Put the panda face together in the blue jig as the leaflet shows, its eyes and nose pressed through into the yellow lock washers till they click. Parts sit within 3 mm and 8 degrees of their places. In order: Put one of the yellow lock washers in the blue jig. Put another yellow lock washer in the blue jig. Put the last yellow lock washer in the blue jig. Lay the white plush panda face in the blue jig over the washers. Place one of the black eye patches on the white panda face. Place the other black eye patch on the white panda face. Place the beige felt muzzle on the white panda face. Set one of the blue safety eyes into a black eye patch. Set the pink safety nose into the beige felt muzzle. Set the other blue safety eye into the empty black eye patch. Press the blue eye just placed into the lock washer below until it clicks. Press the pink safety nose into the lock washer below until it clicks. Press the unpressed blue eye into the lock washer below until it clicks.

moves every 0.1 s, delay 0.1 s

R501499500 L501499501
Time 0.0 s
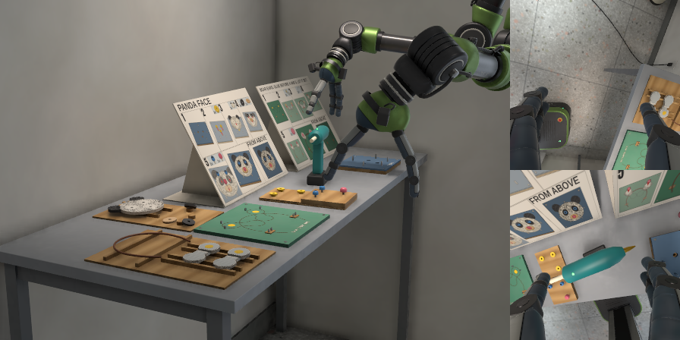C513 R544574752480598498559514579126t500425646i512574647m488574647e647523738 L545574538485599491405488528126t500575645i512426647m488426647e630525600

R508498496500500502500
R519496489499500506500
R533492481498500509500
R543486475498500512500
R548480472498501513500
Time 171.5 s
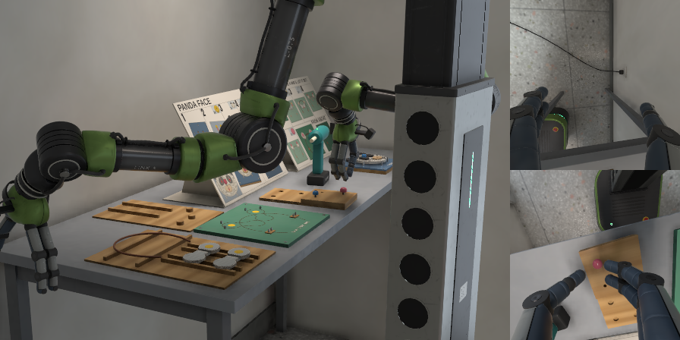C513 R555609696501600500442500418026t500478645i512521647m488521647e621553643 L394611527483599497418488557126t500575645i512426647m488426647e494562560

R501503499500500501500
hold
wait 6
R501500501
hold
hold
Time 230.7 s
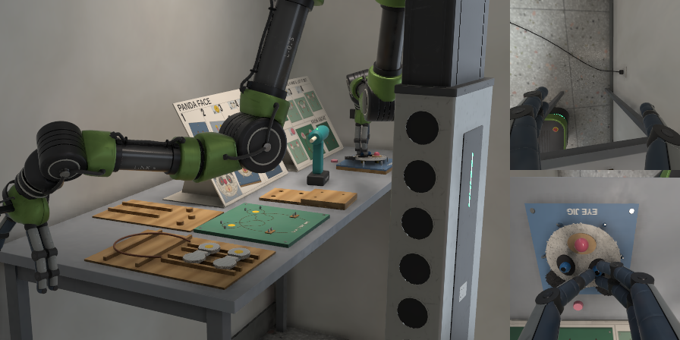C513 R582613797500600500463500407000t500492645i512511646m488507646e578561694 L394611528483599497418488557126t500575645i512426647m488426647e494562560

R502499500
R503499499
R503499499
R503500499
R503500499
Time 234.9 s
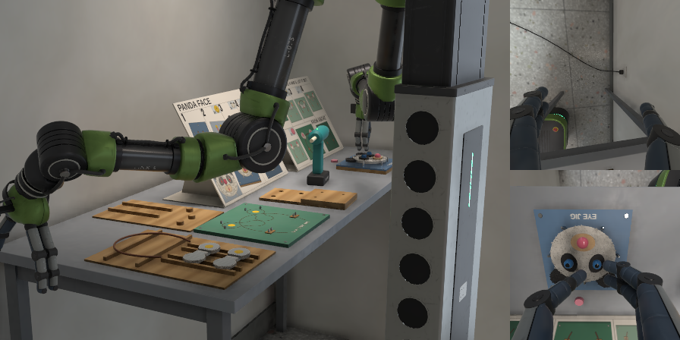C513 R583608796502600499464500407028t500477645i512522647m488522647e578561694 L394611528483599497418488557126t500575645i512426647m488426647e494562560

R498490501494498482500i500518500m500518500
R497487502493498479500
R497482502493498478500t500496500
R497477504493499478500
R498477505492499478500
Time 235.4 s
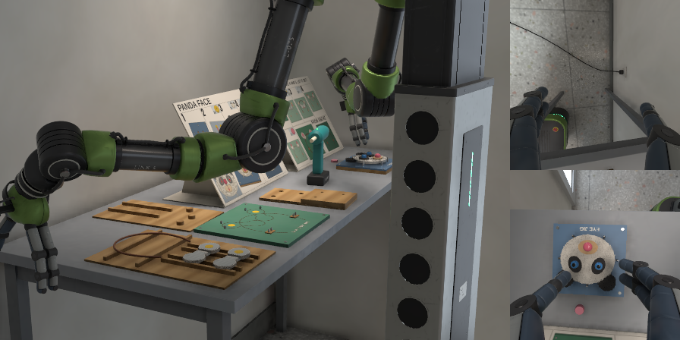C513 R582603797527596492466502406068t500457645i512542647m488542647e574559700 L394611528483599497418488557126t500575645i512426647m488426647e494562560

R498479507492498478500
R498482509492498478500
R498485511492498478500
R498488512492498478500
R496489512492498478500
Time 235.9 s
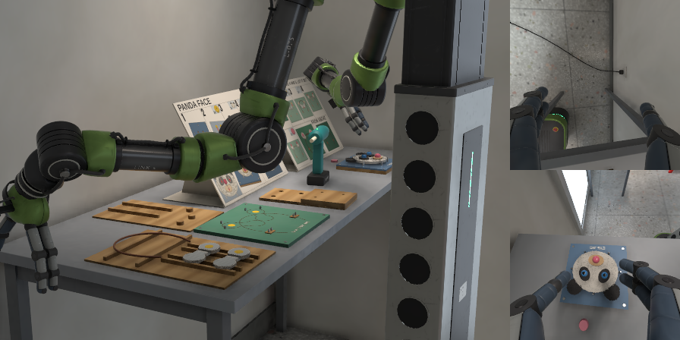C513 R582594800557580483469502405069t500456645i512543647m488543647e567553709 L394611528483599497418488557126t500575645i512426647m488426647e494562560

R496490511492499480500
R497492507495499486500
hold
hold
R501499499500500500500
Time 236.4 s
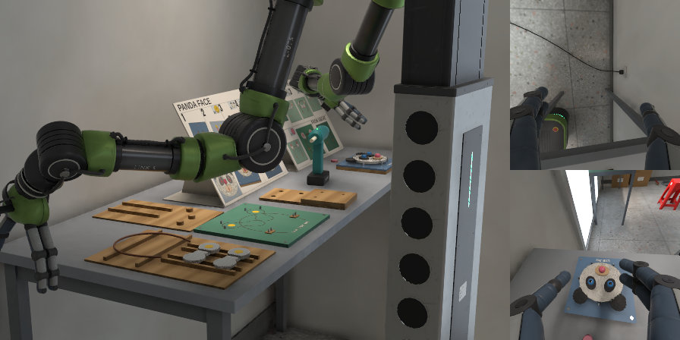C513 R580590804576561478471500404069t500456645i512543647m488543647e561546718 L394611528483599496418488557126t500575645i512426647m488426647e494562560

hold
hold
hold
hold
hold
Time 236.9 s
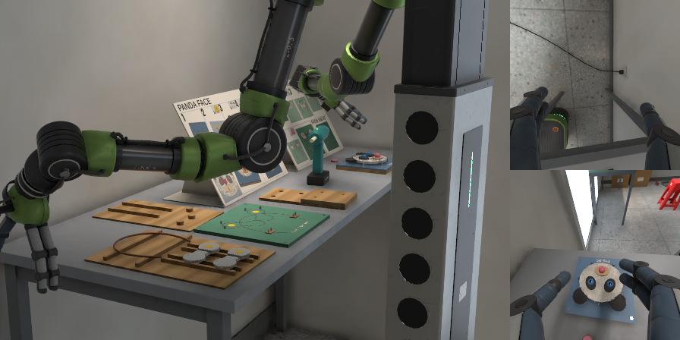C513 R580590804576561477471500404069t500456645i512543647m488543647e561546718 L394611528483599497418488557126t500575645i512426647m488426647e494562560

hold
hold
hold
hold
hold
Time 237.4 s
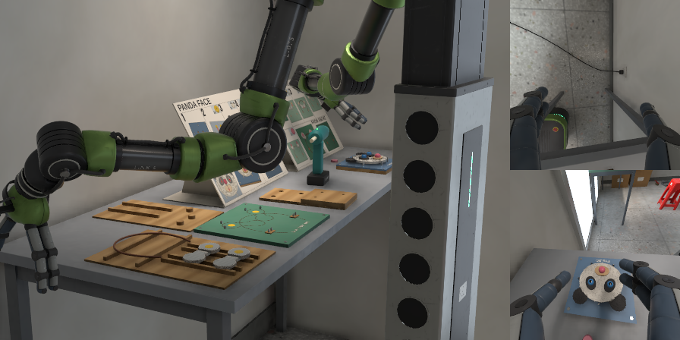C513 R581590804576561477471500404069t500456645i512543647m488543647e561546718 L394611528483599497418488557126t500575645i512426647m488426647e494562560

done
